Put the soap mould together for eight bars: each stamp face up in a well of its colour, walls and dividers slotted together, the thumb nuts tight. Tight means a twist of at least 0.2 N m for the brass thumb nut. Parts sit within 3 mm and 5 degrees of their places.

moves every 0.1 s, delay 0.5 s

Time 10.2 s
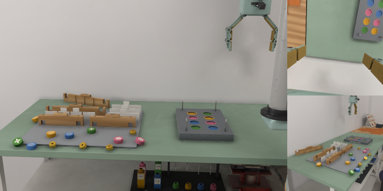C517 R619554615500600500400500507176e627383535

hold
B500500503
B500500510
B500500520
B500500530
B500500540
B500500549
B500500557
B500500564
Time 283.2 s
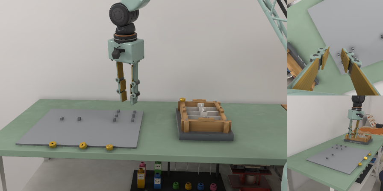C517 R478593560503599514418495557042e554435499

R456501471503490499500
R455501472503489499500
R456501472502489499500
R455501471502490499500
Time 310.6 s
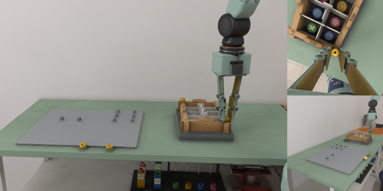C517 R576604541500600500597500524025e604416490

R501500500500539500500
R501500500500540500500
R501500500500540500500
R500500500500539500500
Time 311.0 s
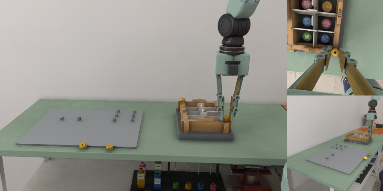C517 R576604541500600500599500483025e604416490

R501500500500539500500
R501500500500540500500
R501500500500540500500
R500500500500539499500
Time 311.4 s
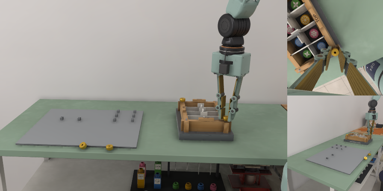C517 R576604541500600500571500430025e604416490

R500500500500539499500
R500500500500539500500
R500500500500540501500
R500500500500540501500
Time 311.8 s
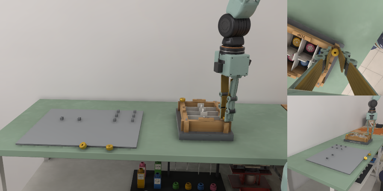C517 R577604541500600500518500402025e604416490

R500500500500539500500
R500500501500539500500
R500500501500540500500
R500500501500540500500
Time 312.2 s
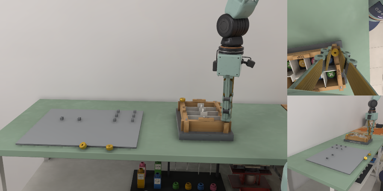C517 R577604541501600500459501409024e604416490

R500500501500539500500
R500500501500539500500
R500500501500540500500
R501500501500540500500
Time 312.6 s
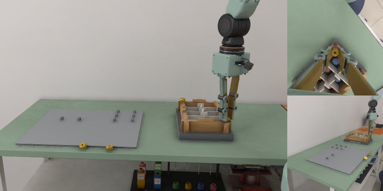C517 R577604541500600500414500449024e604416490

R501500501500540500500
R501500501500541499500
R501500500500541499500
R501500500500540500500
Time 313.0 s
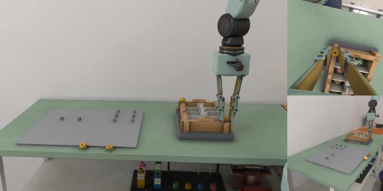C517 R576604541500600499400500508024e604417490

R501500500500539500500
R501500500500539499500
R501500500500539499500
R501500500500539500500
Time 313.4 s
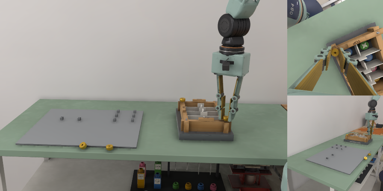C517 R576604541500600499424500565024e604417491

R501500500500540500500
R501500500500540499500
R501500500500539499500
R501500500500539500500
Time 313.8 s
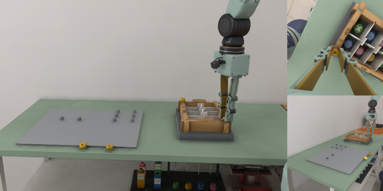C517 R576604541500600500475500597024e604417490

R501500500500533500510
R501500500500518500500
hold
hold
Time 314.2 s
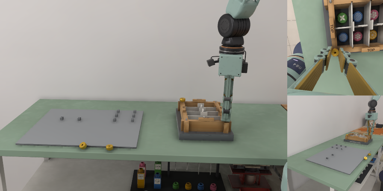C517 R576604541500600500535500594024e604417490

hold
hold
R500500500500483500500
R500500500500466500500
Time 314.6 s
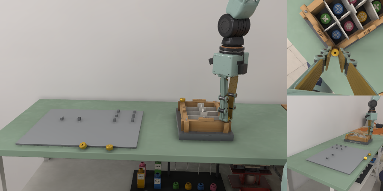C517 R576604541500600500573500568029e604417490

R500500500500460500500
R500500500500460500500
R500500500500460500500
R500500500500461500500
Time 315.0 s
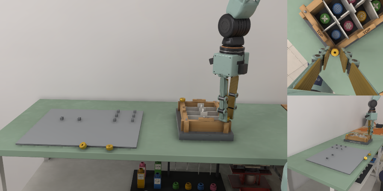C517 R577604541500600500571500571035e604417490

R500500500500461500500
R500500500500460500500
R499500500500460500500
R499500500500460500500
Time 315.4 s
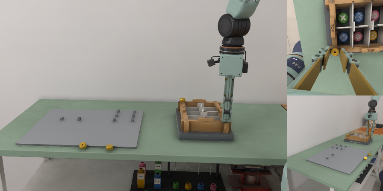C517 R577604541500600500518500598035e604417490

R500500500500459500500
R500500500500459500500
R500500500500459500500
R500500500500460500500
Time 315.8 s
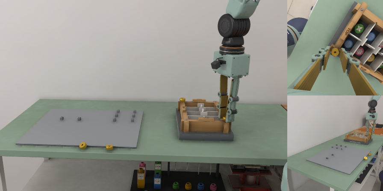C517 R577604541500600500458500591035e604417490

R500500500500460500500
R500500500500460500500
R500500500500461500500
R500500500500461500500
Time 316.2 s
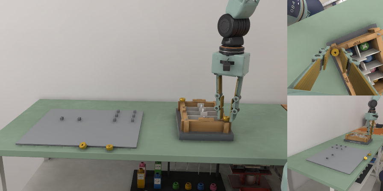C517 R576604541500600500413500548035e604417490

R500500500500461500500
R500500500500461500500
R500500500500461500500
R500500500500461500500
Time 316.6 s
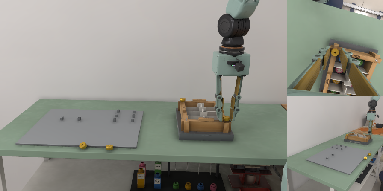C517 R576604541500600500401500489035e604417490

R500500500500460500500
R500500500500460500500
R500500500500461500500
R500500500500461500500
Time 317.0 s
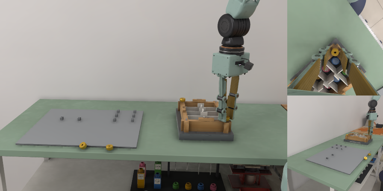C517 R576604541500600500425500434035e604417490

R500500500500461500500
R500500500501461500500
R500500500501461500500
R500500500500460500500
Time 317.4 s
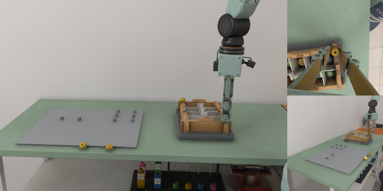C517 R576604541500600500476500403035e604417490

R500500500500460500500
R500500500500461500500
R500500499500461500500
R500500500500461500500
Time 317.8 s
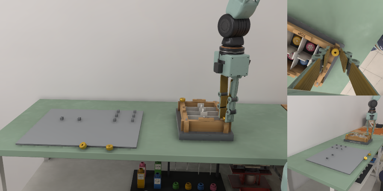C517 R576604541500600501536501407035e604416490

R500500500500461500500
R500500500500461500500
R500500500500460500500
R500500500500468500500
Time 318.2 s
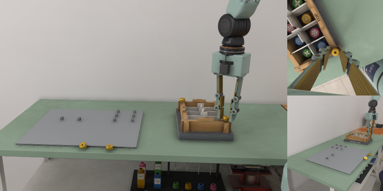C517 R576604541500600500583501444035e604416490

R500500500500484500500
R500500500
hold
R500500501500501500465
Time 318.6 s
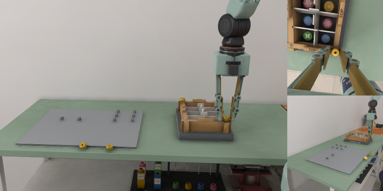C517 R576604541499600500600501501035e604416490

R500500500
hold
hold
hold
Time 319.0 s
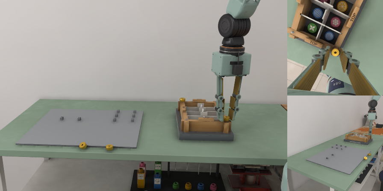C517 R576604541499600500597501524035e604416490

hold
hold
hold
R499500500500517500500
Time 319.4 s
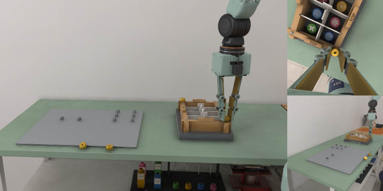C517 R576604541500600500597500523024e604416490

R499500500500534500500
R499500500500540500500
R499500500500540500500
R499500500500540500500
R499500500500540500500
R499500500500540500500
R499500500500540500500
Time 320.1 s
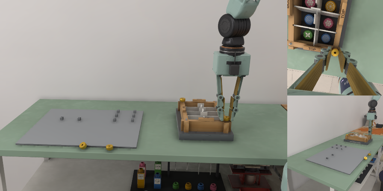C517 R576604541500600500600500491024e604416490

R499500500500540501500
R499500500500541501500
R499500500500541500500
R499500500500540500500
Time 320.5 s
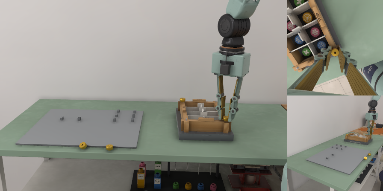C517 R577604541500600501576500436024e604416490

R499500500500539501500
R499500500500540501500
R499500500500541500500
R499500500500540500500
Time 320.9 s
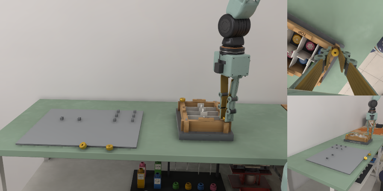C517 R577604541500600500525500403024e604416490

R499500500500540501500
R499500500500540501500
R499500500500539500500
R499500500500539500500
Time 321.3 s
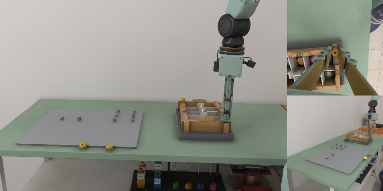C517 R577604541501600500465500406024e604417490

R499500500500540500500
R499500500500540500500
R499500500500540500500
R499500500500540500500
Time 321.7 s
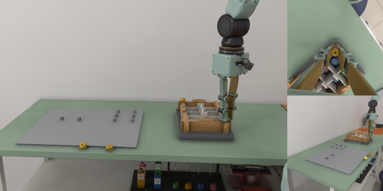C517 R576604541501600500418500443024e604417490

R499500500500540500500
R499500500500540500500
R499500500500541500500
R499500500500541500500
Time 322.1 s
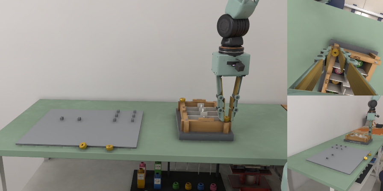C517 R576604541501600500400501501024e604417491

R500500500500540500500
R500501500500539500500
R499501500500539500500
R499501500500540500500
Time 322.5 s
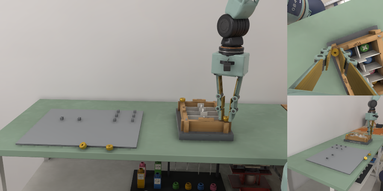C517 R576604541500600499419501558024e604417491

R500501500500540500500
R500501500500539500500
R500501500501539500500
R500501500501540500500
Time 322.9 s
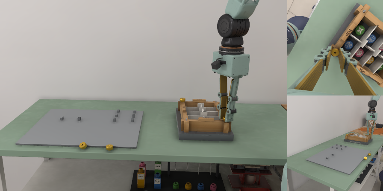C517 R576604541500600499467501595024e604417491

R499501500500540500500
R499500500500533501510
R500500500500517501500
R500500500500505500500
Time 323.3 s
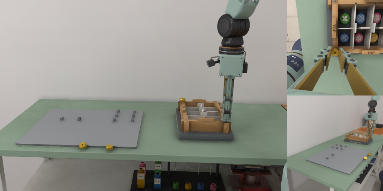C517 R576604541500600499527501596024e604417491

R500501500
hold
hold
hold
